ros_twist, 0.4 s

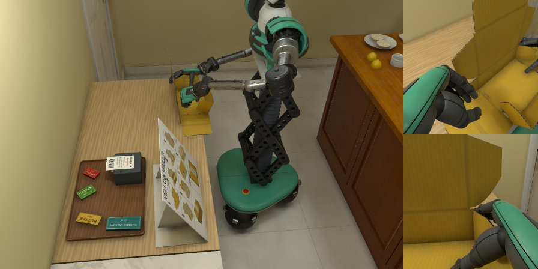R 454 -87 917, 50 59 -63, 87 -30 40, 96, tips 18 -12 123, 21 100 126, 4 106 126, -13 107 122, -28 105 102. L 406 200 1033, -25 -45 -86, -94 34 9, 15, tips 15 -28 125, 21 -58 126, 4 -58 126, -12 -60 122, -28 -65 109. Base. Camera 501 1681 2126, -7 -75 -66, -100 9 0

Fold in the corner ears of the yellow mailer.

right_twist: {linear: {x: 0.000, y: 0.000, z: 0.000}, angular: {x: 0.00, y: 0.00, z: 0.00}}
right_gripper: {position: 0.096}
right_thumb: {thumb_x: 0.000, thumb_y: 0.000, thumb_z: 0.000}
right_index: {index_x: 0.000, index_y: 0.000, index_z: 0.000}
right_middle: {middle_x: 0.000, middle_y: 0.000, middle_z: 0.000}
right_ring: {ring_x: 0.000, ring_y: 0.000, ring_z: 0.000}
right_little: {little_x: 0.000, little_y: 0.000, little_z: 0.000}
left_twist: {linear: {x: 0.143, y: 0.074, z: -0.055}, angular: {x: -0.55, y: -0.09, z: 0.08}}
left_gripper: {position: 0.000}
left_thumb: {thumb_x: 0.000, thumb_y: -0.018, thumb_z: -0.001}
left_index: {index_x: 0.000, index_y: 0.013, index_z: 0.000}
left_middle: {middle_x: 0.000, middle_y: 0.013, middle_z: 0.000}
left_ring: {ring_x: 0.000, ring_y: 0.018, ring_z: 0.000}
left_little: {little_x: 0.000, little_y: 0.018, little_z: 0.000}
cmd_vel: {linear: {x: 0.000, y: 0.000}, angular: {z: 0.000}}
